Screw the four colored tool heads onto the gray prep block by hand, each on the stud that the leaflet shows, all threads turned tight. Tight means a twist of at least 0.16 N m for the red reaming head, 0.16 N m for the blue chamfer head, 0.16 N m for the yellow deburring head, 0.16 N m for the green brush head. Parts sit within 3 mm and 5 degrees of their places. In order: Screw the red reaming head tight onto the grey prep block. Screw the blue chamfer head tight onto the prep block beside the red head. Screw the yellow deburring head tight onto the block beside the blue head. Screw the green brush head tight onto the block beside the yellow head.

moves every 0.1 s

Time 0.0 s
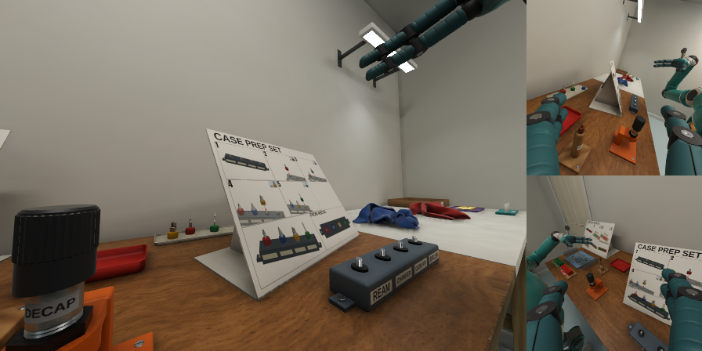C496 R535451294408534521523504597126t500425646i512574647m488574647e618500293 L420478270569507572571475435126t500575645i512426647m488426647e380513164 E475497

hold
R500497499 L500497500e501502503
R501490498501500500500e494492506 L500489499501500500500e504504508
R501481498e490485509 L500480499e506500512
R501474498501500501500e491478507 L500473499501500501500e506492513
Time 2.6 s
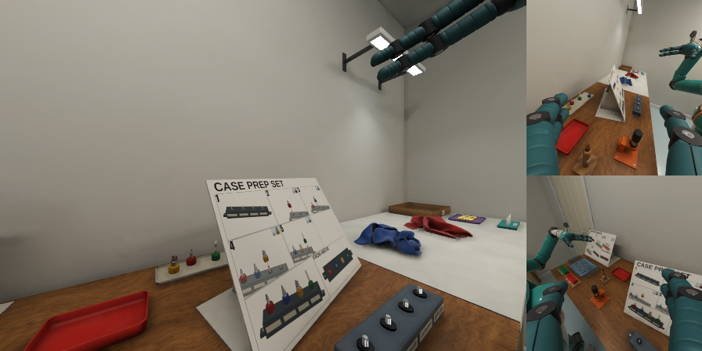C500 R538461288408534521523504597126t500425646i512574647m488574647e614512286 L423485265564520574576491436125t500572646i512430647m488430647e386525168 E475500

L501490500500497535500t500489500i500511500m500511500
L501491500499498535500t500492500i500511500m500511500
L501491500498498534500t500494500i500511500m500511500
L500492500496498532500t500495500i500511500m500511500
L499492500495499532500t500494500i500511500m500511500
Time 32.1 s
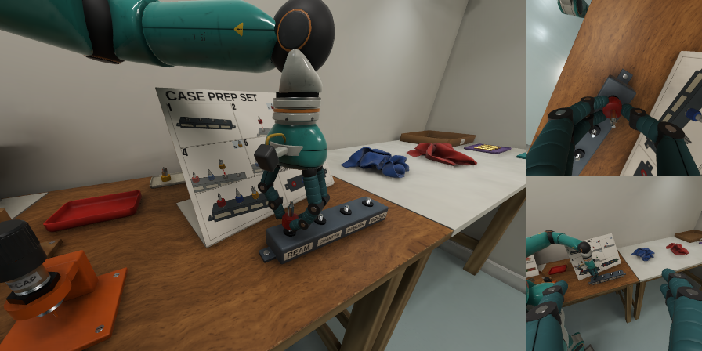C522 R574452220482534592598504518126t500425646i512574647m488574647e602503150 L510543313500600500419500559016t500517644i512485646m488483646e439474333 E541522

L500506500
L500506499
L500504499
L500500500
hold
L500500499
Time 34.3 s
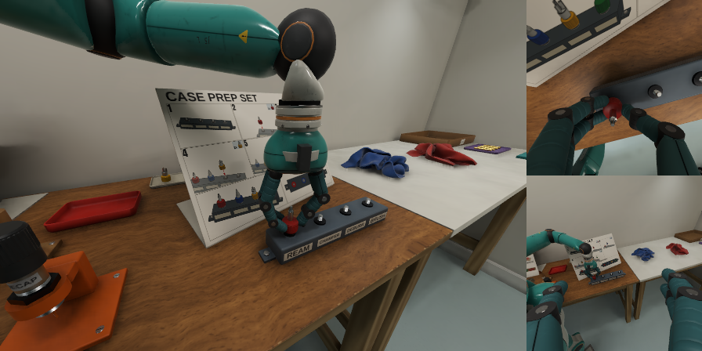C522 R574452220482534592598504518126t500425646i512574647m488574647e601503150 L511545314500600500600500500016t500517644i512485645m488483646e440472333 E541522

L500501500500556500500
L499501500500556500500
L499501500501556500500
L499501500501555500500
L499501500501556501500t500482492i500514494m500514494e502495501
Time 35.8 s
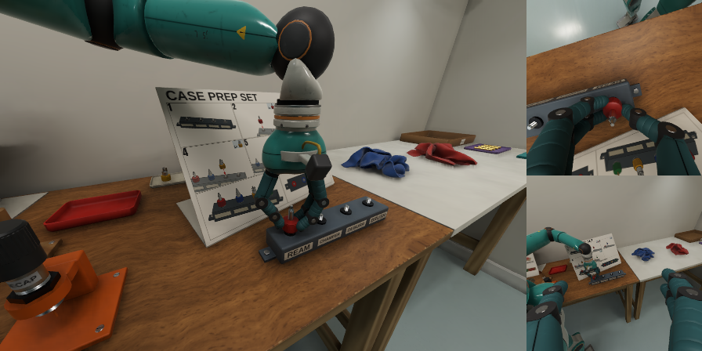C522 R574451220482534592598504518126t500425646i512574647m488574647e602502150 L510545313500600500400500496016t500517644i512485646m488484646e440469334 E541522

L500501500500533500500
L500500500500512500500
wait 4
L500501500
hold
hold
L500501500500498500500t500487495i500511496m500511497
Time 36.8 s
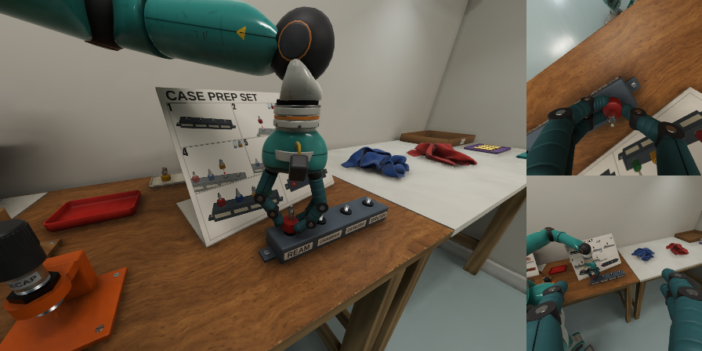C522 R574451220482534592598504518126t500425646i512574647m488574647e602502150 L510545313500600500401500515016t500517644i512485646m488483646e440469334 E541522

L500501501500493500500t500495499i500504499m500504499
L500501501500474500500t500501500i500499500m500499500e500498500
L500501501500455499500t500502500i500498500m500498500
L500501501500446499500t500503500i500497500m500497500
L500500501499444500500
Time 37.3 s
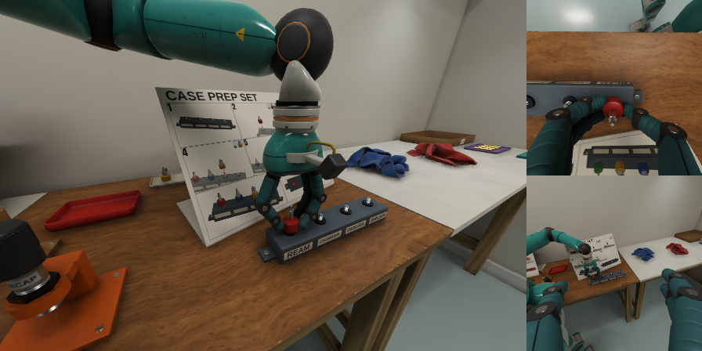C522 R574451220482534592598504518126t500425646i512574647m488574647e602503150 L510546314500600500413500450022t500521645i512481646m488481646e440469334 E541522

L501499500499444500500
L501499499500444500500e501499500
L500500499500444500500
L501500500500445500500
L501500500500444500500
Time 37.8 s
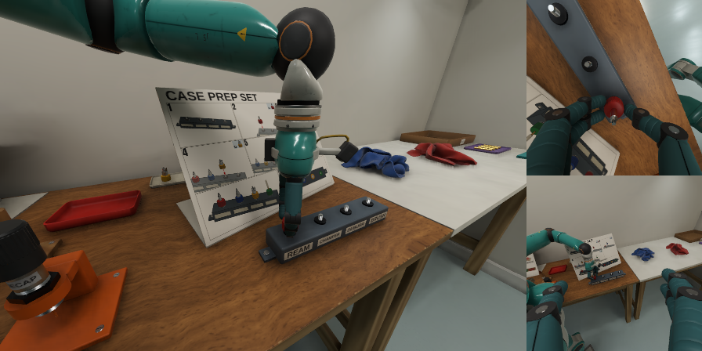C522 R574451220482534592598504518126t500425646i512574647m488574647e602503150 L510545313500600500499500400024t500521645i512481646m488479646e440470333 E541522

L501500500500444500500i500498500m500499500
L500500500500445500500e499500500
L500500501500444500500
L500500501500444499500
L500501500500445500500
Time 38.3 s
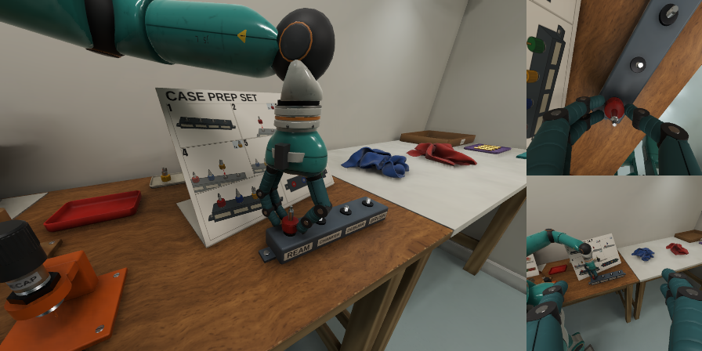C522 R574452220482534592598504518126t500425646i512574647m488574647e602503150 L510545314500600500585500448026t500522645i512479646m488479646e440472333 E541522

L500500500500444500500
L500500501500444500500e500500500
L500500501500444500500
L500500500500444500500
L500500500499444499500
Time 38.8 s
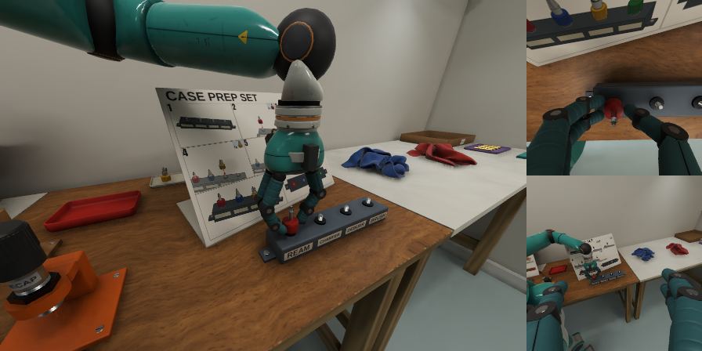C522 R574452220482534592598504518126t500425646i512574647m488574647e602503150 L510545314500600500588500547026t500522645i512479646m488479646e440473333 E541522

L500500500500445499500t500501500e499500500
L500500501500445500500i500499500m500499500
L500500500499445500500t500502500
L499500500499444500500i500499500
L499500500500444500500i500499500
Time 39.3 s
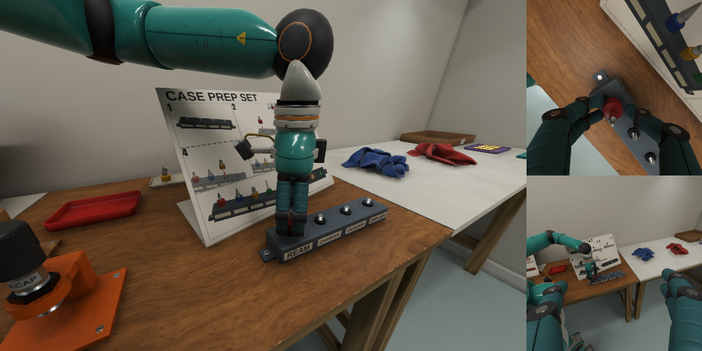C522 R574452220482534592598504518126t500425646i512574647m488574647e602503150 L510545314500600500505500600028t500523645i512478646m488478646e439474333 E541522

L500500500500444500500e500501500
L500501500500444500500m500499500
L500500500500444500500
L499500500500448500500
L500500500500468500500
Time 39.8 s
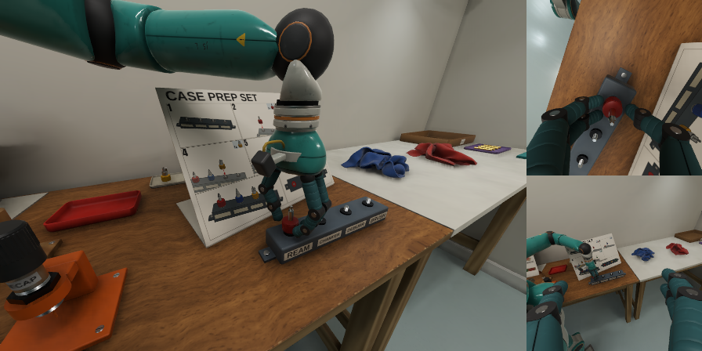C522 R574452220482534592598504518126t500425646i512574647m488574647e602503150 L510545314500600500420500560029t500524645i512477646m488477646e439476333 E541522

L500500500500488500500
hold
hold
L499500499500502500500t500497500i500503500m500503500
L499500499500503500500i500504500m500504500
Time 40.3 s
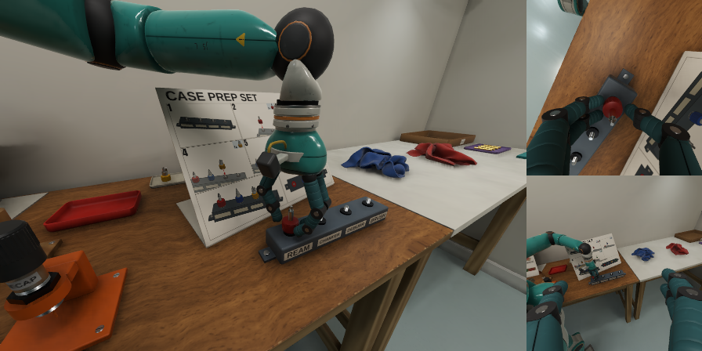C522 R574452220482534592598504518126t500425646i512574647m488574647e602503150 L510545314500600500418500558027t500522645i512479646m488478646e439476333 E541522

L500500500500504500500t500496500i500504500
L500500500500508500500t500497500i500504500m500504500
L500500500500526500500t500497500i500504500m500504500e500496500
L500500500500545500500t500501500i500501500m500499500
L501500501500553500500t500490496i500508497m500507497
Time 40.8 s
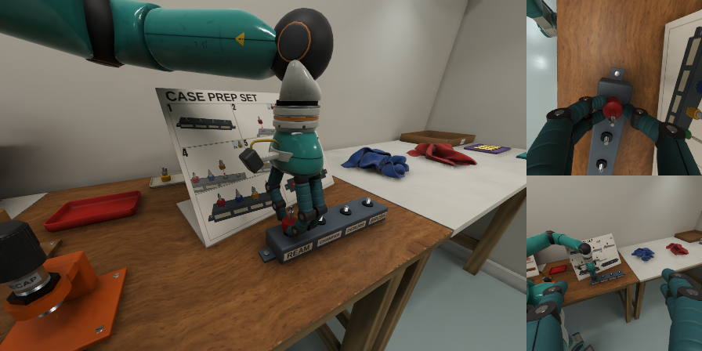C522 R574452220482534592598504518126t500425646i512574647m488574647e601503150 L510545314500600500454500589021t500520645i512482647m488481646e439475333 E541522

L500500501500555500500t500479491i500516494m500516494
L500500500500555500500t500475488i500520492m500520492
L500499500500556500500t500477489i500518492e502494501
L500499499501556500500
L500499499501555500500t500479490i500516493m500518493
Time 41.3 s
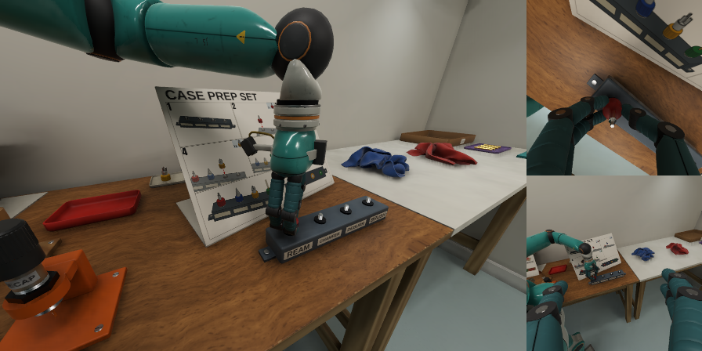C522 R574451220482534592598504518126t500425646i512574647m488574647e602502150 L510545314500600500552500585016t500517644i512485645m488483646e439473334 E541522

L500499499500555501500i500515494m500517494
L500499499500556501500t500480491m500516494
L499499499500555500500
L499499499500556500500t500481491i500514494e500495499
L499499500500555500500i500514495
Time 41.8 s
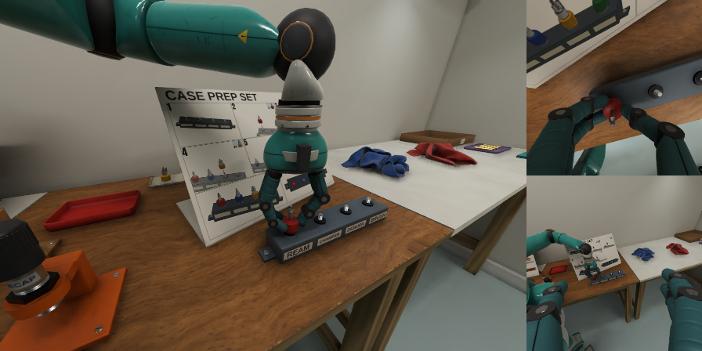C522 R574451220482534592598504518126t500425646i512574647m488574647e602502150 L511545314500600500600500499016t500517644i512485646m488483646e440472333 E541522

L499499500500556500500t500481492i500513495m500515495
L498500500501556500500
L498499500501556500500
L498499500501555501500t500482492i500512495m500513495e501495500
L498500500500555501500i500512496
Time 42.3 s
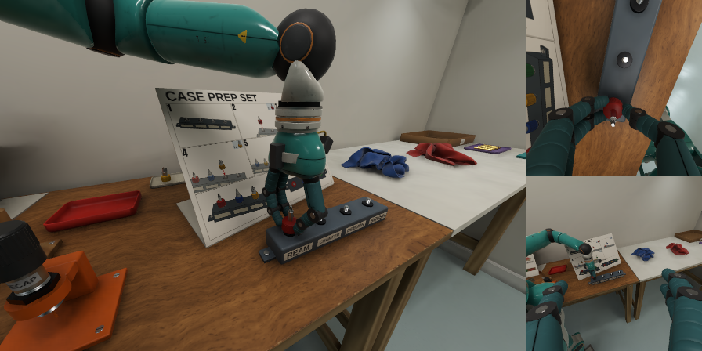C522 R574452220482534592598504518126t500425646i512574647m488574647e601503150 L511546313500600500550500414016t500518645i512485646m488484646e440471333 E541522

L498499501500556500500t500483493i500511496m500512495
L498499501500555500500
L498500501501555500500t500484493
L499499501501555500500i500510496m500511496
L499499501501555500500e500495500
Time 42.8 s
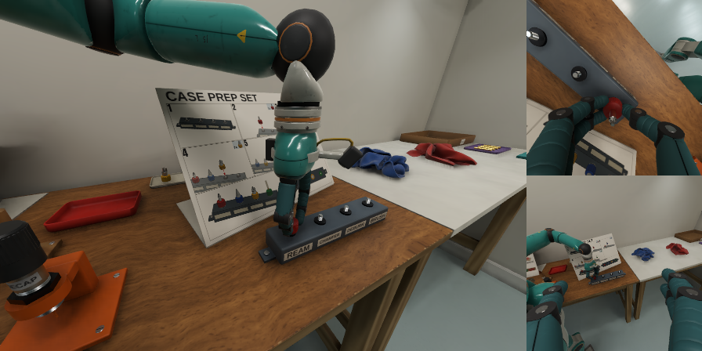C522 R574452220482534592598504518126t500425646i512574647m488574647e601503150 L510546313500600500452500412016t500518645i512484646m488483646e440471333 E541522

L499499502500555500500
L499499502500555500500
L499499502501556500500
L499499502501556500500
L500499502501551500500e501496500
